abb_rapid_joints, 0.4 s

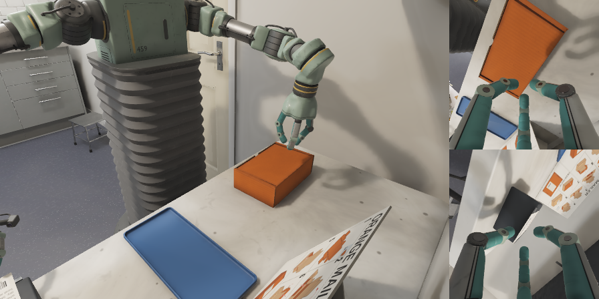R joints 44 82 -106 83 72 49 -9, 444 -584 91, 93 9 -34, 34 3 94, 38, tips 0 -27 147, 23 13 146, -23 13 146. L joints 75 20 -73 63 121 -123 -28, 586 148 172, -14 -2 -99, 37 93 -7, 23, tips 0 19 146, 17 -10 146, -17 -10 146. Torso joints 396. Base. Camera 993 -443 538, -67 56 -49, 65 76 -1
T_ROB_R: MoveAbsJ [44.2,82.3,-106.0,82.8,71.5,48.8,-9.0], vmax, fine, tool0;
T_ROB_R: g_MoveTo 37.6;
T_ROB_R: Set_thumb [0.0,-26.9,146.5];
T_ROB_R: Set_index [23.0,13.5,146.4];
T_ROB_R: Set_middle [-23.1,13.4,146.4];
T_ROB_L: MoveAbsJ [75.2,19.8,-73.1,63.0,120.6,-122.8,-28.3], vmax, fine, tool0;
T_ROB_L: g_MoveTo 22.9;
T_ROB_L: Set_thumb [0.0,19.4,146.2];
T_ROB_L: Set_index [16.8,-9.5,146.5];
T_ROB_L: Set_middle [-17.0,-9.6,146.4];
Set_torso [396.1];
Set_base [0.0,0.0,0.0];

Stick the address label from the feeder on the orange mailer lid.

T_ROB_R: MoveAbsJ [46.0,77.2,-107.2,76.7,71.7,50.2,-7.6], vmax, fine, tool0;
T_ROB_R: g_MoveTo 37.8;
T_ROB_R: Set_thumb [0.0,-26.4,146.7];
T_ROB_R: Set_index [23.3,13.7,146.5];
T_ROB_R: Set_middle [-23.0,13.0,146.7];
T_ROB_L: MoveAbsJ [75.1,19.8,-73.0,63.2,120.6,-122.8,-28.3], vmax, fine, tool0;
T_ROB_L: g_MoveTo 23.4;
T_ROB_L: Set_thumb [0.0,19.5,146.2];
T_ROB_L: Set_index [17.2,-9.7,146.5];
T_ROB_L: Set_middle [-17.3,-9.7,146.5];
Set_base [0.0,0.1,0.0];
